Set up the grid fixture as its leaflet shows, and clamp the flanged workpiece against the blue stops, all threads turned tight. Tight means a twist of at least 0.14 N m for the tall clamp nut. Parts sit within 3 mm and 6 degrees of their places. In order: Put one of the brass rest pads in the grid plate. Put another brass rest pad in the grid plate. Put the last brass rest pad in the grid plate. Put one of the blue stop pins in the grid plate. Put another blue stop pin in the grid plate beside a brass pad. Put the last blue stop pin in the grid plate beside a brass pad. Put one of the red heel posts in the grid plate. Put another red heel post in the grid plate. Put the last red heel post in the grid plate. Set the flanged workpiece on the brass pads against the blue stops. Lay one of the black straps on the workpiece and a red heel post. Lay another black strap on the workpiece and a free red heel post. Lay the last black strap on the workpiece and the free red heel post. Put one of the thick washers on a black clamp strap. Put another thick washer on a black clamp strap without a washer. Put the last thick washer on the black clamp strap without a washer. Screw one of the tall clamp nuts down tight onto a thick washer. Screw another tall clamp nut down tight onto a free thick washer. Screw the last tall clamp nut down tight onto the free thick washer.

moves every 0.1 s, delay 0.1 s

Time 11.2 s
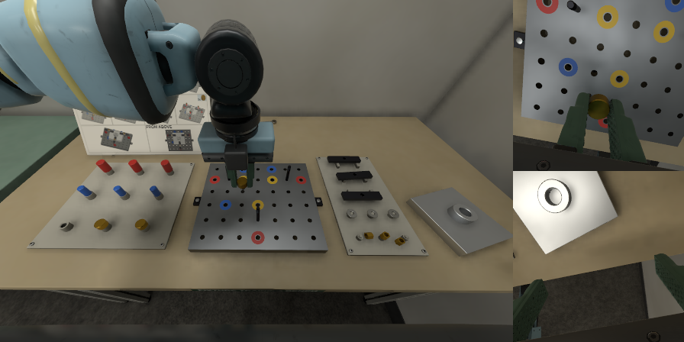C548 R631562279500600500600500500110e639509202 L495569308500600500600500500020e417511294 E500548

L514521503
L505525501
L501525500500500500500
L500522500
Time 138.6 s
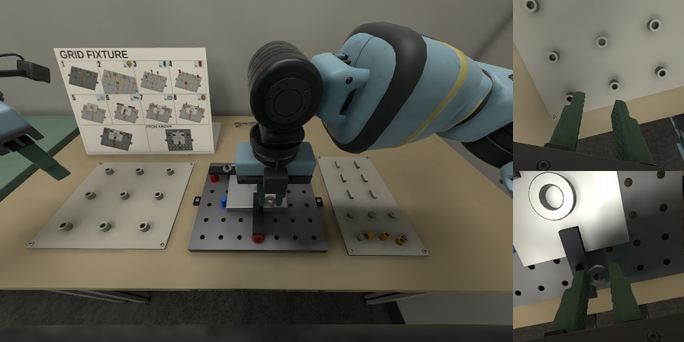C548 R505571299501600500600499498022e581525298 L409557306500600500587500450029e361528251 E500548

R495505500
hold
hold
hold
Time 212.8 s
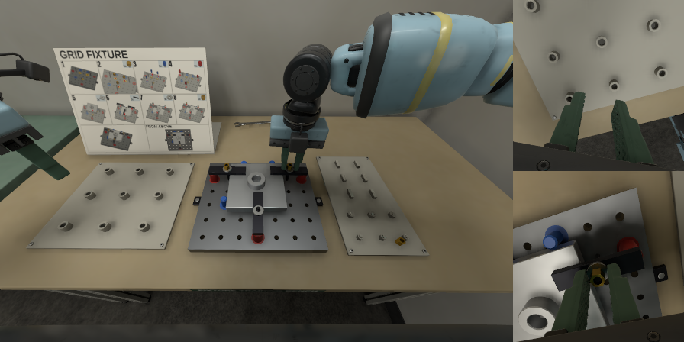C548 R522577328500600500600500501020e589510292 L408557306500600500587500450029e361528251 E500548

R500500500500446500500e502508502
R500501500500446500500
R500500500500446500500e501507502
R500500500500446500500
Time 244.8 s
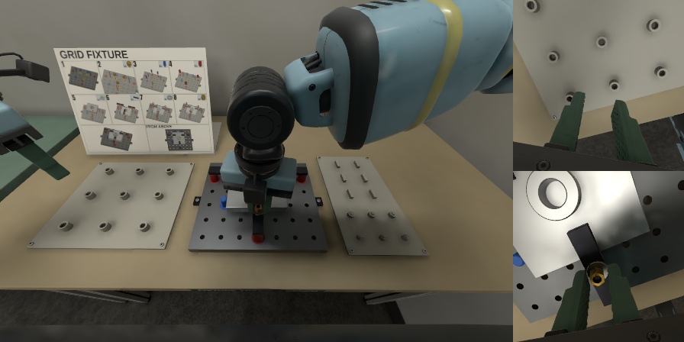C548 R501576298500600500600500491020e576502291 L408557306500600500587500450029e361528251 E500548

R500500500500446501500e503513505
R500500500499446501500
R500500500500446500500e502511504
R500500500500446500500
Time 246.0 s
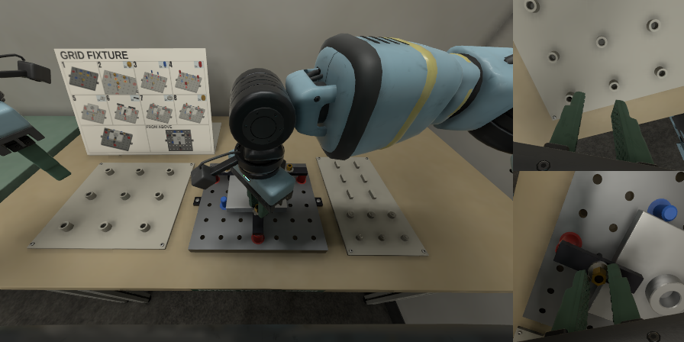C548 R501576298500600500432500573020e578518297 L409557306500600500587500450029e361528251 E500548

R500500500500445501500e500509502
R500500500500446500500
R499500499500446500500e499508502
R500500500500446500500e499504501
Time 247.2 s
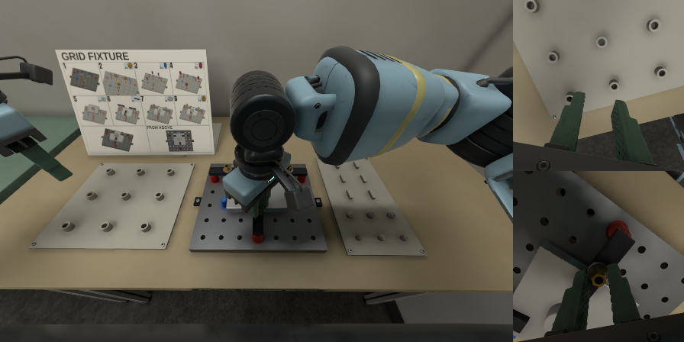C548 R501577298500600500432500427020e578525299 L409558306500600500587500450029e361529251 E500548

hold
hold
R500500500500502500500
R500500500500518500500e499495499
R500500500500539500500
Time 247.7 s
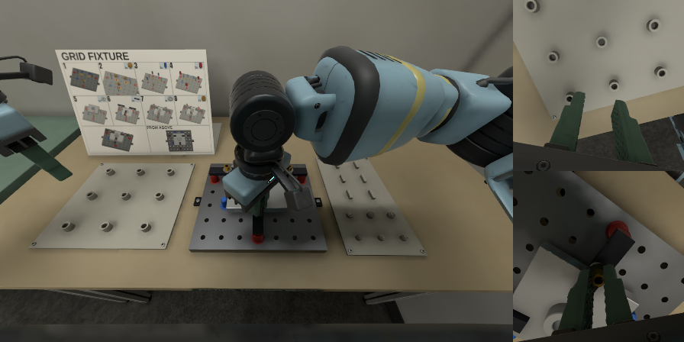C548 R501577298500600500431500427012e578525299 L409558306500600500587500450029e361529251 E500548

R500500500500551500500e501492498
R501500500500554499500
R501500501500554499500e499490498
R501500501500554499500
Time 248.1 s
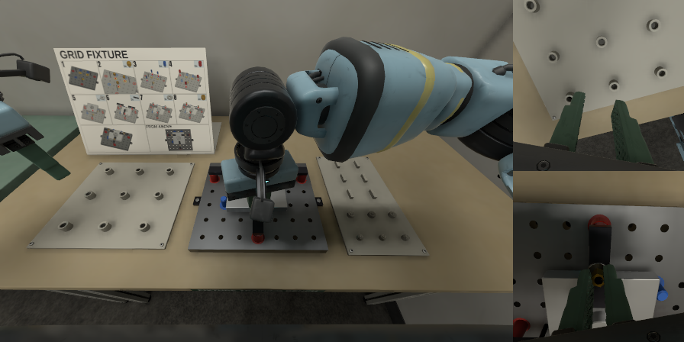C548 R501576298500600500401500486012e579521298 L409557306500600500587500450029e361528251 E500548

R501501501500554499500e499488497
R501501501500555499500
R501501500500554499500
R502501500500554499500e498489497
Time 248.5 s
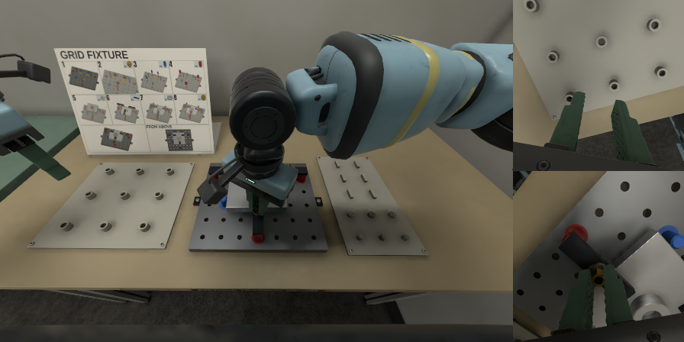C548 R501576298499600500421499562012e578517297 L409557306500600500587500450029e361528251 E500548

R502501500500554499500
R502501500499554498500e498486496
R502501500499554498500
R502501500500554499500
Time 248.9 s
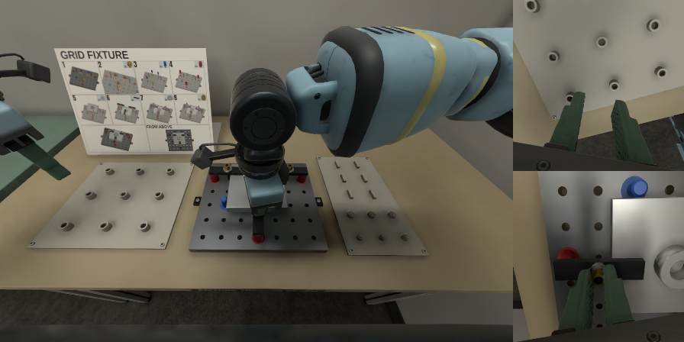C548 R501576298499600500490500599012e578512295 L409557306500600500587500450029e361528251 E500548

R502501500500554499500e498489496
R502501499500554499500
R502501499499554499500e496485494
R502501499499554499500
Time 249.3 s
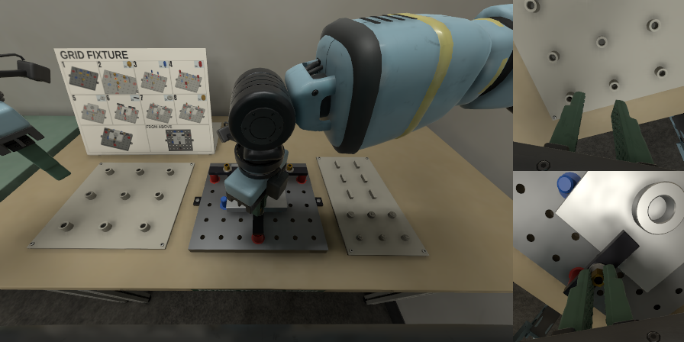C548 R501576298499600501565500576012e577507293 L409557306500600500587500450029e361528251 E500548

R502501499499555498500
R502501499499554498500e494486494
R502501499500554499500
R502501499500554499500e494484492
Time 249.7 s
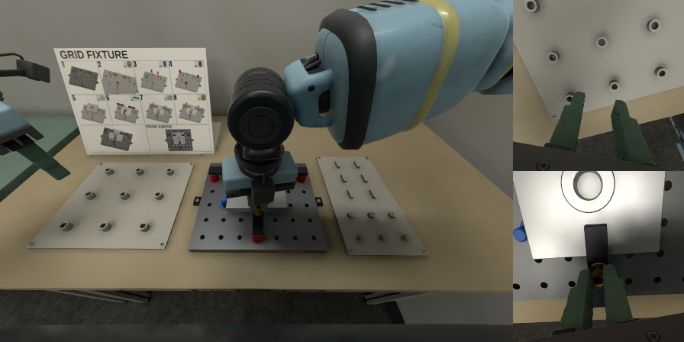C548 R501576298499600500600501496012e575499290 L409557306500600500587500450029e361528251 E500548

R501501499500554499500
R501501499500554499500e491482490
R501501499499554499500
R501501499499553499500e489482489
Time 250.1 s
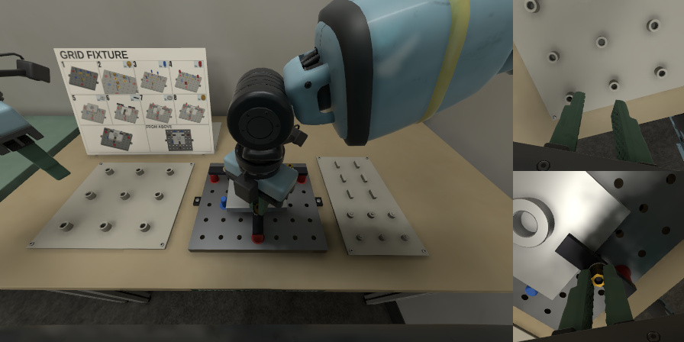C548 R501576298499600500574501432012e573494287 L409557306500600500587500450029e361528251 E500548

R501501499500536499500
R501501500500514499500
hold
hold
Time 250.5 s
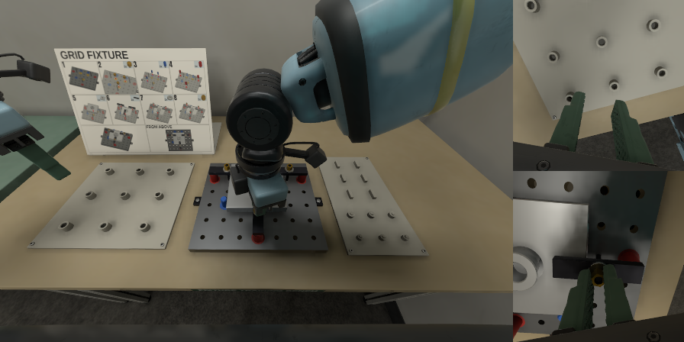C548 R501576298499600500530500405012e570489284 L409557306500600500587500450029e361528251 E500548

R501501500500499499510
R501501500500500499508
hold
hold
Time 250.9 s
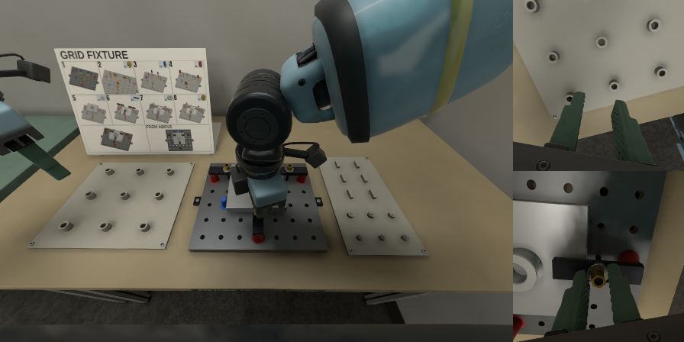C548 R501577298500600500530500404020e570489284 L409557306500600500587500450029e361528251 E500548

R499500499500491500500e505509506
R499500499500470500500e511521513
R500500500499453500500e516533519
R500500501499447501500
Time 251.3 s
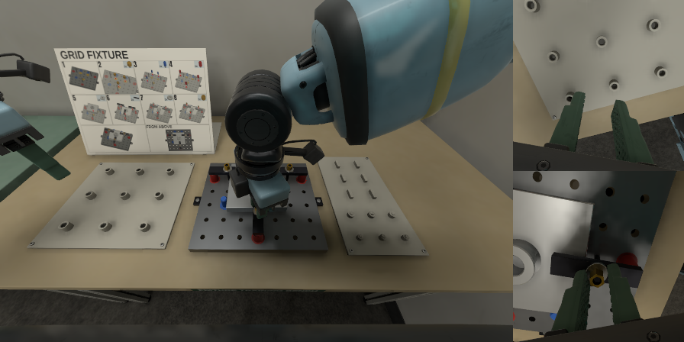C548 R501576298500600500547500412020e572493287 L409557306500600500587500450029e361528251 E500548

R500500501500446501500
R500500500500446501500
R500500500500446500500e504513506
R500500500500446500500
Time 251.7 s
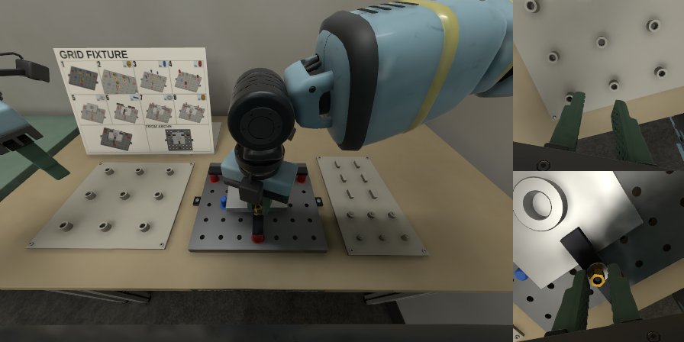C548 R501576298500600499598500482020e577505293 L409557306500600500587500450029e361528251 E500548

R500500500500446500500
R500501500500446501500e503514505
R500500500500446501500
R500500500500446500500e501509503
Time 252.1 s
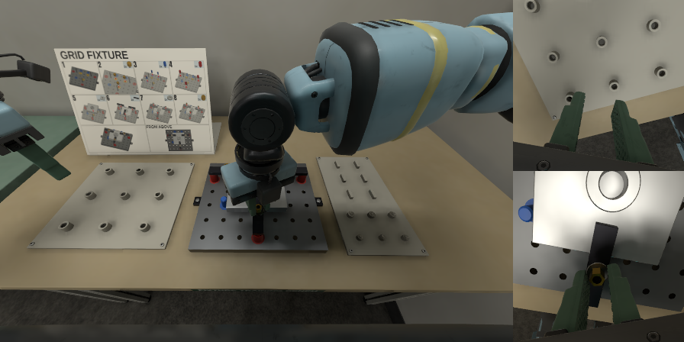C548 R501577298500600500587500550020e578510294 L409557306500600500587500450029e361528251 E500548

R500500500500446500500
R499500500500446501500
R500500500500445500500e502510503
R500500500500446500500
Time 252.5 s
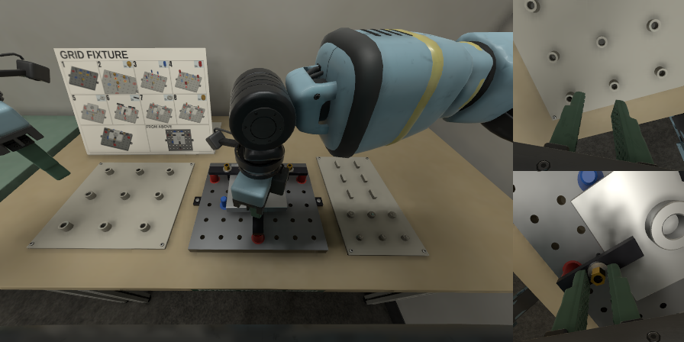C548 R501576298500600500524500597020e578515296 L409557306500600500587500450029e361528251 E500548

R500500500500447500500e500510503
R500501500500447500500
R500500500500446501500e499509502
R500500500500446501500
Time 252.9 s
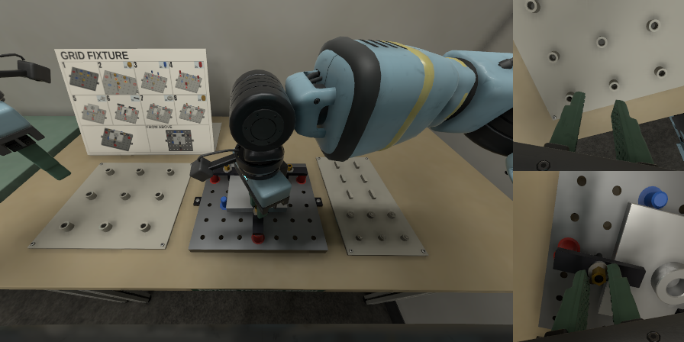C548 R501577298500600500447500585020e578520297 L409557306500600500587500450029e361528251 E500548

R500499500500445500500e500508502
R500500500500445500500
R500501500500446500500e500503500
R500501500500446501500e501499500 Le501502501
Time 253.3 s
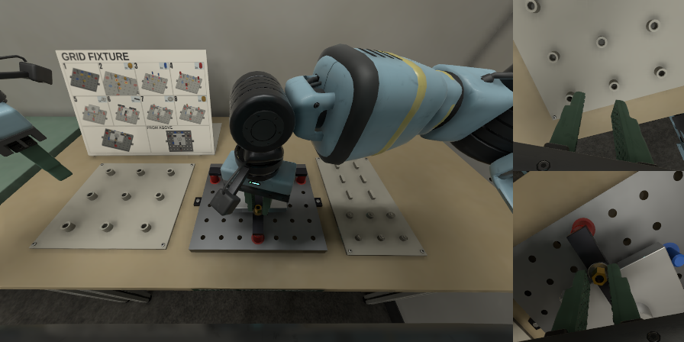C548 R501577299500600500402500520020e578524298 L409558306500600500587500450029e361529251 E500548

R500499500500446501500
R500498500500446501500e499505501
R500502500500454500500
R499500500500475500500
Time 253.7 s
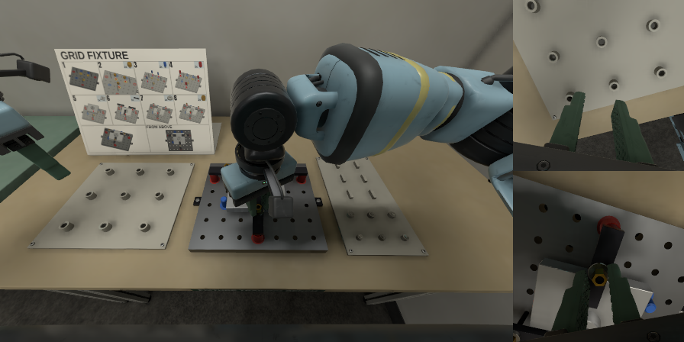C548 R501577298500600500418500443020e579525298 L409557306500600500587500450029e361528251 E500548

R500500500500492500500
hold
hold
R500500500500501500480
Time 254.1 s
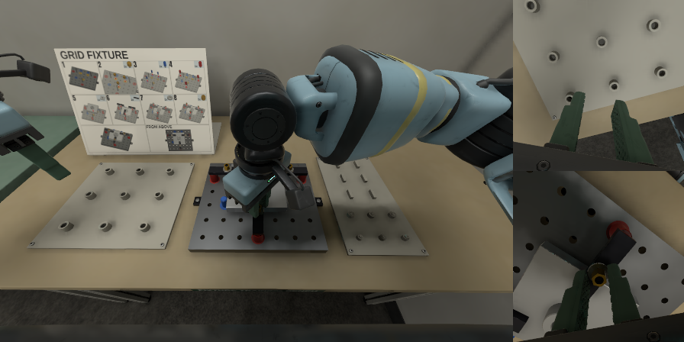C548 R501577298500600500433500426020e578526299 L409557306500600500587500450029e361528251 E500548

hold
hold
hold
R500500500500508500500
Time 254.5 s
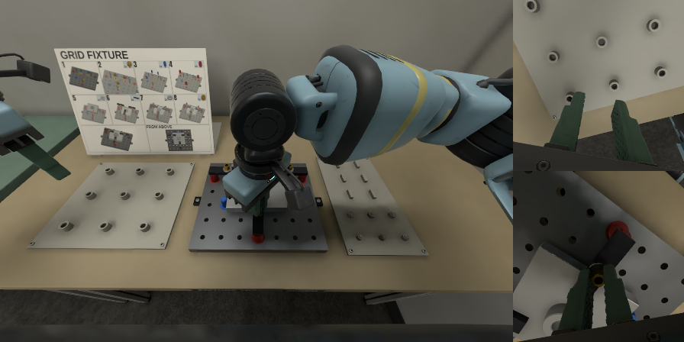C548 R501577298500600500432500426012e578526299 L409557306500600500587500450029e361528251 E500548

R500500500500529500500e500495499
R500500500500546499500
R501500500500553499500e501490498
R501500500500554499500
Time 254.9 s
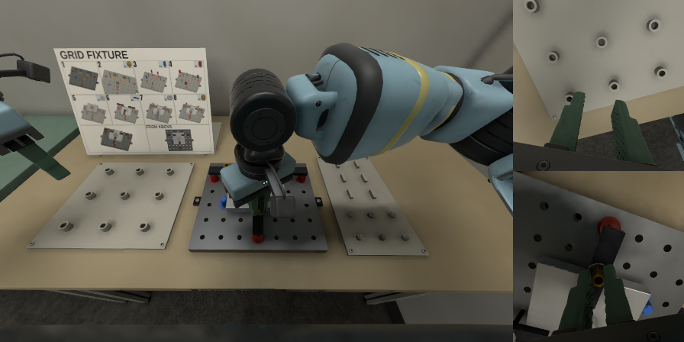C548 R501576298500600500410500457012e578524298 L409557306500600500587500450029e361528251 E500548

R501500500500554499500e499490498
R501500501500554499500
R501501500500554499500e499491498
R501501500500554499500
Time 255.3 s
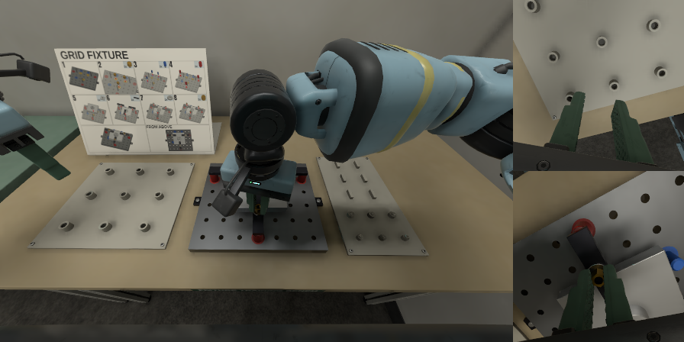C548 R501577298499600500406499535012e579521297 L409557306500600500587500450029e361528251 E500548

R501501500500554499500e500488497
R502501500499554499500
R502501500499554499500
R502501500499554498500e499489497
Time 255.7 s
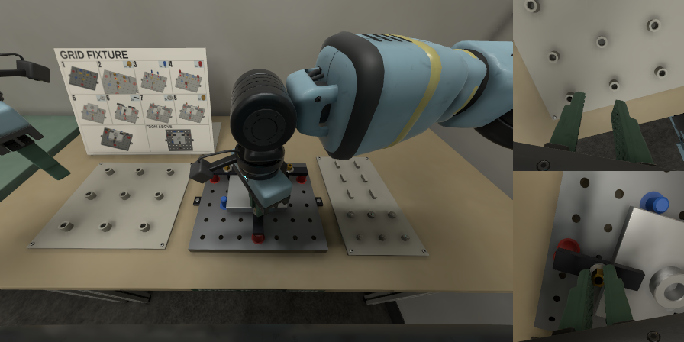C548 R501577298499600500461499592012e579516296 L409557306500600500587500450029e361528251 E500548

R502501500499554498500
R502501500499554498500e497487496
R502501500500554499500
R502501499500554499500e497488496
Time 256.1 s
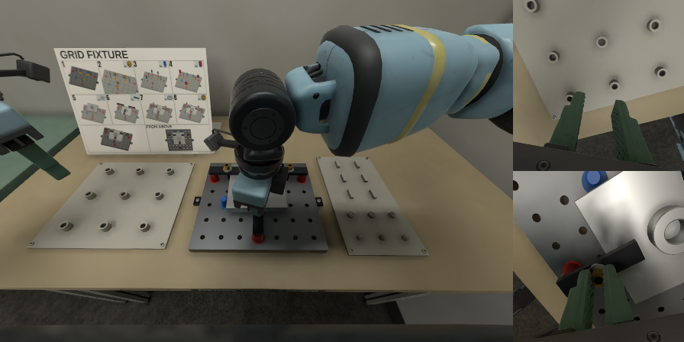C548 R501576298499600500539500592012e578511295 L409557306500600500587500450029e361528251 E500548

R502501499499553499500
R502501499499554499500e496484494
R502501499499555499500
R502501499500554499500
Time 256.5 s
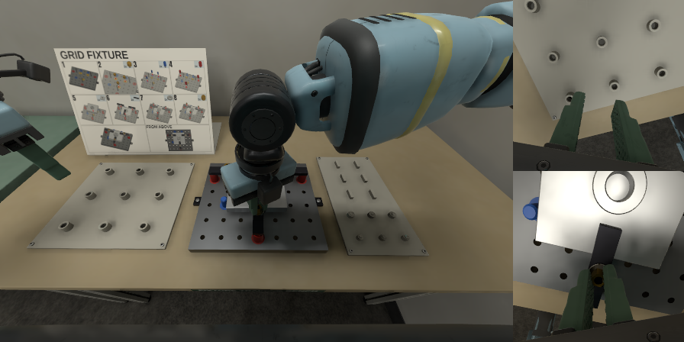C548 R501577298499600500593501536012e577506293 L409557306500600500587500450029e361528251 E500548

R502501499499554498500e494486494
R501501499499554498500
R501501499500554499500
R501501499500554499500e493483491
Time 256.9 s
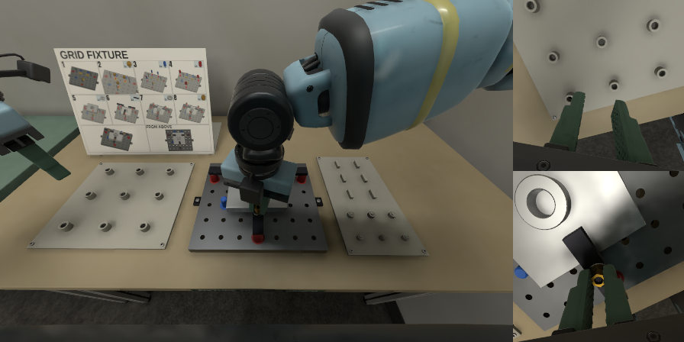C548 R501577298500600500590500457012e575500290 L409557306500600500587500450029e361528251 E500548

R501501499500554499500
R501501499500546499500
R501501500500525499500
hold
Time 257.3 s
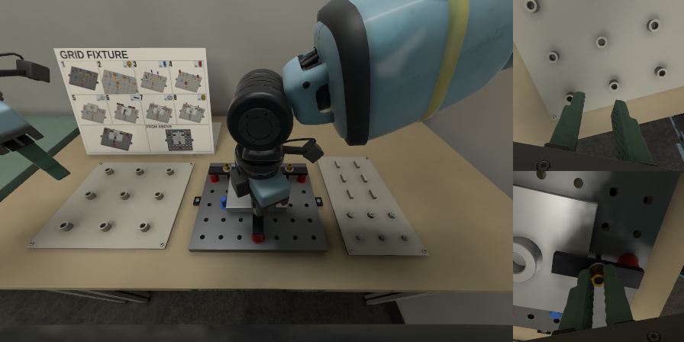C548 R501576298499600500536500407012e572493287 L409557306500600500587500450029e361528251 E500548

R501501500500501499500
hold
hold
R501501500500499499510
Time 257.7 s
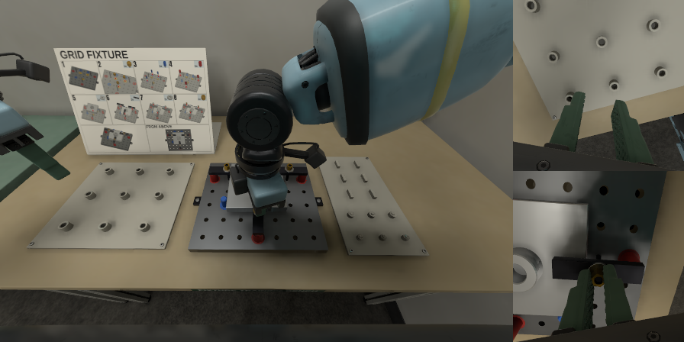C548 R501576298500600500529500404012e572493286 L409557306500600500587500450029e361528251 E500548

R501501500500499499508
R500500500500500500500
hold
R500500500500492500500
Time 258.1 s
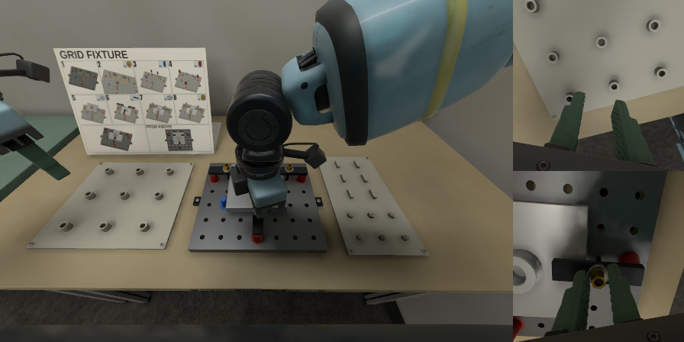C548 R501577298500600500529500404020e572493286 L409557306500600500587500450029e361528251 E500548

R500500500500471500500e503507504
R500500500500453501500
R500500500500446501500e507516509
R500500500500446500500
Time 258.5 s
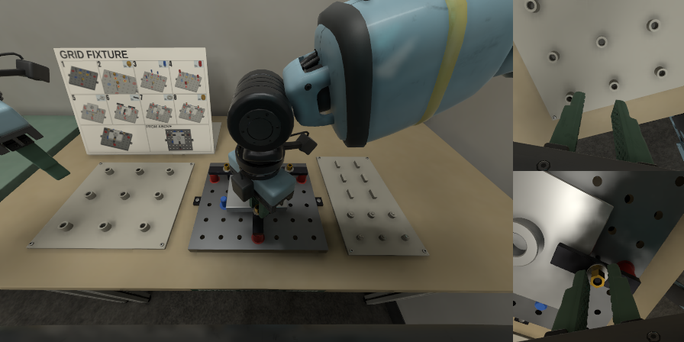C548 R501577298500600500571500429020e573496288 L409557306500600500587500450029e361528251 E500548

R499500500500446500500e504514507
R499500500499446500500
R500500500500446500500e504514506
R501500500500446501500
